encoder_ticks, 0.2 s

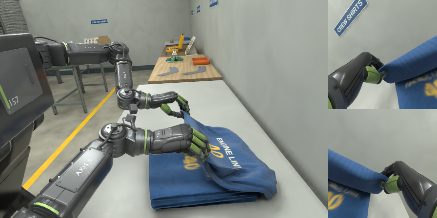R joints 45 38 -70 115 -20 -69 86, 559 -111 184, 65 8 -76, 76 -6 65, 3, tips 12 43 122, 22 61 126, 3 61 127, -13 52 122, -27 53 109. L joints 83 37 -116 115 -11 -79 118, 557 120 180, 64 -5 -76, -77 -7 -64, 0, tips 19 -44 122, 20 -62 126, 3 -57 125, -12 -53 121, -27 -54 109. Torso joints 474. Base. Camera 463 -515 503, 3 91 -41, 99 -7 -8
2558,2484,1253,3355,1817,1263,3024,3,12,43,122,22,61,126,3,61,127,-13,52,122,-27,53,109,2991,2474,724,3359,1927,1153,3391,0,19,-44,122,20,-62,126,3,-57,125,-12,-53,121,-27,-54,109,474,0,0,2048

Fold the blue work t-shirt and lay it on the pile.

2533,2490,1238,3368,1782,1254,3045,0,19,68,109,20,40,118,5,47,121,-13,51,121,-27,53,109,2966,2473,711,3372,1898,1125,3403,0,19,-68,109,20,-40,117,5,-49,121,-13,-53,121,-27,-54,109,474,0,0,2048
